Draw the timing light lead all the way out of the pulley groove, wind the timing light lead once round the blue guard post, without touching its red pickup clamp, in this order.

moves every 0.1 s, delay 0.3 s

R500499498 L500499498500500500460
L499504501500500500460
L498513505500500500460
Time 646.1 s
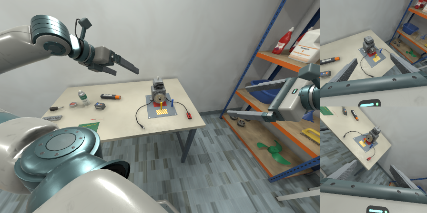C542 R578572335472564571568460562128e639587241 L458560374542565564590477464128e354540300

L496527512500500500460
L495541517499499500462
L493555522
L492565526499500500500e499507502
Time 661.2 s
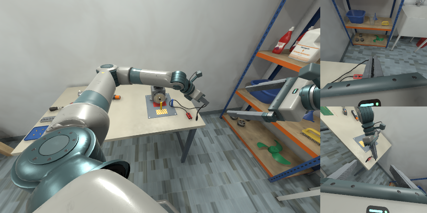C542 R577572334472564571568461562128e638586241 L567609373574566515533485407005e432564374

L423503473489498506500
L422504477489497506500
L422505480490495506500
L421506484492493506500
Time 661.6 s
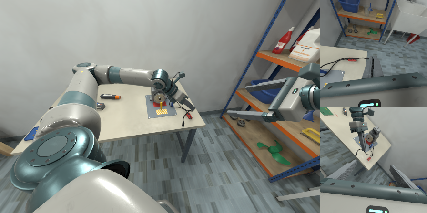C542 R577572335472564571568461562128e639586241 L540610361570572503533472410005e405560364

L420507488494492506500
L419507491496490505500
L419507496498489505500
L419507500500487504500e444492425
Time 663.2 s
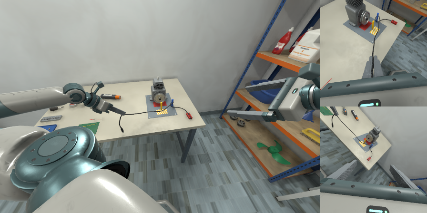C541 R578572335472564571568461562128e639587242 L441623367547580537578482440005e349553284

L485544542505492506500
L487540538504493505500
L490536533503495504500
L492532528502496503500e509515528
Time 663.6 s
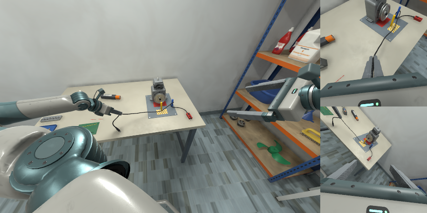C542 R578572335472564571568461562128e639587241 L429641384534579550587494451005e351562292

L493528522502498502500
L494523518
L495519513
L497514510
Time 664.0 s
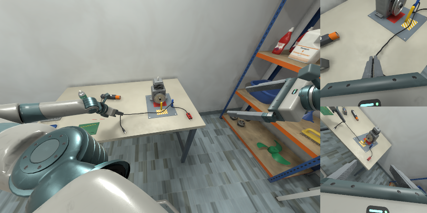C542 R578572335472564571568461562128e639587241 L426653395528579555590499456005e354567302

L498508505e504497512
hold
L500500499
hold
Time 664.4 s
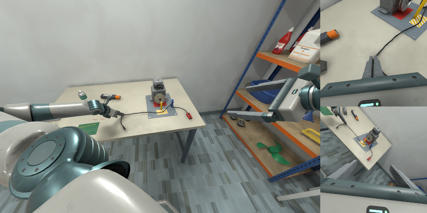C542 R578572335472564571568461562128e639587241 L424660400527579555590500457005e355568306

hold
L500499499500500500540
L500498499500500500540
L500498499500500500521
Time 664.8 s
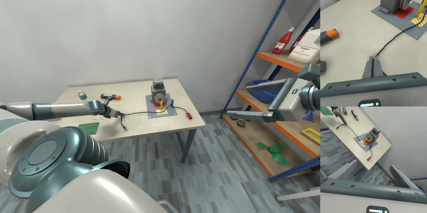C542 R578572335472564571568461562128e639587241 L424661400527579555590500457005e355567307

hold
hold
hold
L500497499
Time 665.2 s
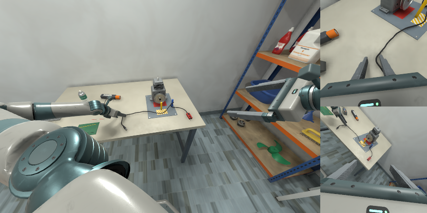C542 R578572335472564571568461562128e639587241 L424661400527579555590500457046e355567307

L500489499
L501478499
L501462499e496490491
L500449499e494488486
L501442498e494487485
L501442498e495488487
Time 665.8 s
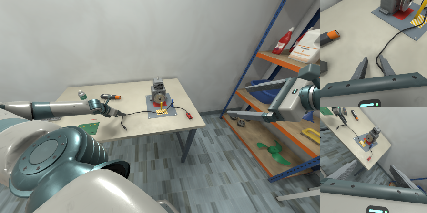C542 R578572335472564571568461562128e639587241 L424657400527579555590500457046e355565305

L501450498
L501461499
L500476499
L500488499
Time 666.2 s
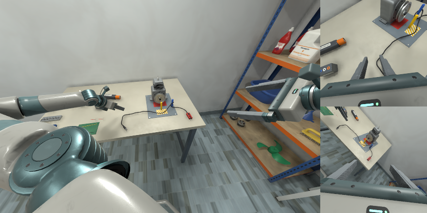C541 R578572335472564571568461562128e639587241 L424638400527579555590500457046e353561300

hold
hold
hold
hold
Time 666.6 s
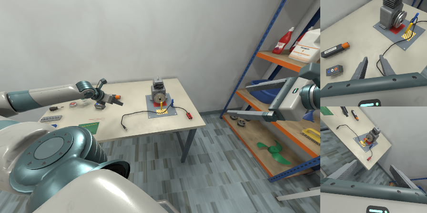C542 R578572335472564571568461562128e639586241 L424630400527579555590500457046e352559299

hold
hold
hold
hold
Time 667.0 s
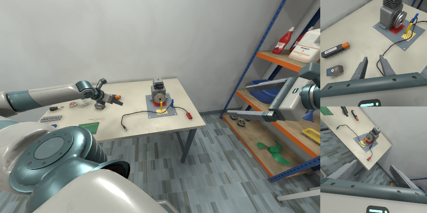C542 R578572335472564571568461562128e639586241 L424630400527579555590500457046e352559299

hold
hold
hold
hold
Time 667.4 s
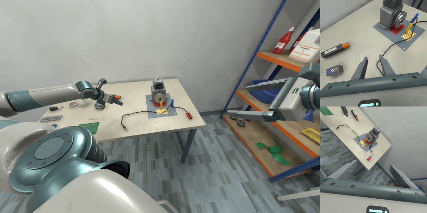C542 R578572335472564571568461562128e639586241 L424630400527579555590500457046e352559299

done
